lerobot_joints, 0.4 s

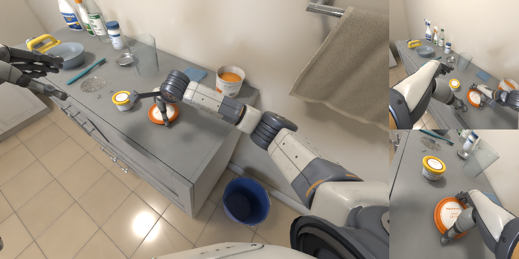R joints 58 14 -63 86 -147 74 -131, 527 41 16, -1 11 -99, 97 24 2, 96, tips 16 -16 121, 21 111 122, 4 112 122, -12 109 120, -28 103 103. L joints 30 45 18 122 70 -91 58, 447 229 254, 28 -71 -65, -95 -29 -9, 96, tips 15 12 123, 21 -106 124, 4 -106 125, -13 -107 122, -28 -104 102. Torso joints 535. Camera 112 -12 466, 57 -10 -82, -17 -99 0
{"right_j1.pos": 58.3, "right_j2.pos": 14.0, "right_j3.pos": -62.5, "right_j4.pos": 86.3, "right_j5.pos": -146.7, "right_j6.pos": 74.0, "right_j7.pos": -130.7, "right_grip.pos": 100, "right_thumb_x.pos": 15.5, "right_thumb_y.pos": -16.3, "right_thumb_z.pos": 121.3, "right_index_x.pos": 20.9, "right_index_y.pos": 111.0, "right_index_z.pos": 121.7, "right_middle_x.pos": 4.0, "right_middle_y.pos": 112.3, "right_middle_z.pos": 122.3, "right_ring_x.pos": -12.4, "right_ring_y.pos": 109.2, "right_ring_z.pos": 120.2, "right_little_x.pos": -28.2, "right_little_y.pos": 103.4, "right_little_z.pos": 102.6, "left_j1.pos": 29.8, "left_j2.pos": 44.9, "left_j3.pos": 18.2, "left_j4.pos": 122.1, "left_j5.pos": 70.2, "left_j6.pos": -90.5, "left_j7.pos": 57.6, "left_grip.pos": 100, "left_thumb_x.pos": 15.0, "left_thumb_y.pos": 12.0, "left_thumb_z.pos": 123.1, "left_index_x.pos": 21.1, "left_index_y.pos": -105.6, "left_index_z.pos": 124.2, "left_middle_x.pos": 4.0, "left_middle_y.pos": -106.2, "left_middle_z.pos": 125.3, "left_ring_x.pos": -12.6, "left_ring_y.pos": -106.9, "left_ring_z.pos": 121.5, "left_little_x.pos": -28.2, "left_little_y.pos": -104.4, "left_little_z.pos": 102.2, "t1.pos": 535.2}

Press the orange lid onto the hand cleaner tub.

{"right_j1.pos": 64.2, "right_j2.pos": 18.8, "right_j3.pos": -56.0, "right_j4.pos": 92.6, "right_j5.pos": -142.4, "right_j6.pos": 85.6, "right_j7.pos": -128.3, "right_grip.pos": 100, "right_thumb_x.pos": 14.4, "right_thumb_y.pos": -10.1, "right_thumb_z.pos": 123.4, "right_index_x.pos": 20.9, "right_index_y.pos": 107.0, "right_index_z.pos": 123.2, "right_middle_x.pos": 3.9, "right_middle_y.pos": 111.1, "right_middle_z.pos": 122.6, "right_ring_x.pos": -11.6, "right_ring_y.pos": 108.8, "right_ring_z.pos": 120.3, "right_little_x.pos": -28.1, "right_little_y.pos": 103.8, "right_little_z.pos": 103.3, "left_j1.pos": 29.5, "left_j2.pos": 44.8, "left_j3.pos": 18.3, "left_j4.pos": 122.2, "left_j5.pos": 70.1, "left_j6.pos": -90.4, "left_j7.pos": 57.5, "left_grip.pos": 100, "left_thumb_x.pos": 15.0, "left_thumb_y.pos": 12.0, "left_thumb_z.pos": 123.1, "left_index_x.pos": 21.1, "left_index_y.pos": -105.6, "left_index_z.pos": 124.2, "left_middle_x.pos": 4.0, "left_middle_y.pos": -106.2, "left_middle_z.pos": 125.3, "left_ring_x.pos": -12.6, "left_ring_y.pos": -106.9, "left_ring_z.pos": 121.5, "left_little_x.pos": -28.2, "left_little_y.pos": -104.4, "left_little_z.pos": 102.2, "t1.pos": 536.6}
